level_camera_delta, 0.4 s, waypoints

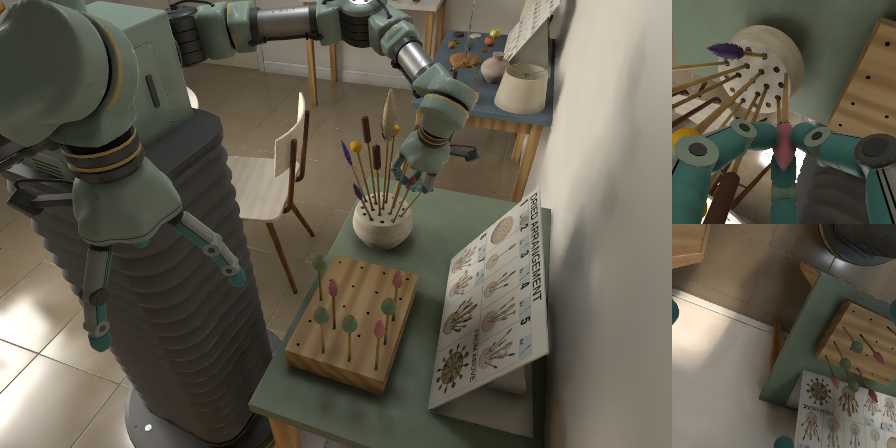R -203 364 330, 0 100 0, 45 0 89, 142, tips 0 -82 147, 71 41 147, -71 41 147. L 141 577 789, -14 92 36, 37 38 -84, 11, tips 0 14 146, 12 -7 146, -11 -7 146. Base. Camera 862, -2 66 75, 100 4 0

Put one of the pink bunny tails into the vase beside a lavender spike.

R500500500 L509506512504492498489t500489495i486508492m513507492
